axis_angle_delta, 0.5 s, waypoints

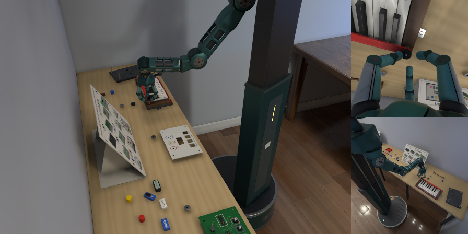R 392 354 78, 1 0 -100, -79 61 -1, 36, tips 0 -26 152, 23 13 152, -23 13 152. Base. Camera -797 1177 954, 62 -53 -58, -67 -74 -3

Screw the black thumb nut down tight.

position: 0.5 -1.2 -0.7; rotation: -0.02 0.02 1.00 32.4; gripper: 3.7; thumb: 0.0 -0.1 0.0; index: 0.0 0.0 0.0; middle: 0.0 0.0 0.0
base: 0.0 0.0 0.0
